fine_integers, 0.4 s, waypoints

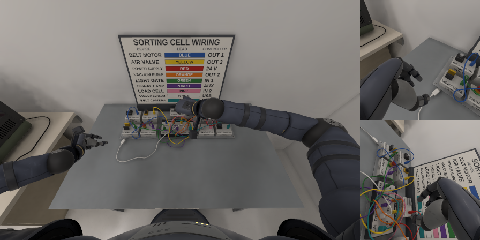R 539 -17 1035, 44 -5 -90, 45 88 17, 16, tips 15 25 124, 15 68 125, 7 44 74, -10 40 66, -21 39 59. L 447 377 954, 48 -40 -79, -59 -81 5, 18, tips 15 -23 124, 15 -70 125, 7 -43 74, -10 -40 66, -22 -39 59. Base. Head 0 50. Camera 127 0 1495, 64 0 -77, 0 -100 0
53943,-1734,103472,6736,25965,871,1568,1526,2526,12395,1526,6836,12507,661,4351,7425,-1021,4000,6622,-2130,3898,5922,44695,37682,95427,26264,-8319,8854,1836,1474,-2336,12439,1519,-7025,12543,659,-4319,7381,-999,-4041,6587,-2161,-3879,5918,0,0,0,1,8811

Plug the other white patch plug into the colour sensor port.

49335,-10891,106542,9484,27727,1619,1526,1538,2520,12393,1516,6851,12505,656,4327,7394,-1028,3990,6619,-2090,3904,5929,48351,36233,87228,27950,-5682,9582,1827,1485,-2373,12441,1511,-7031,12541,655,-4313,7361,-1001,-4044,6578,-2104,-3906,5840,-3,1,-1,-1,8808
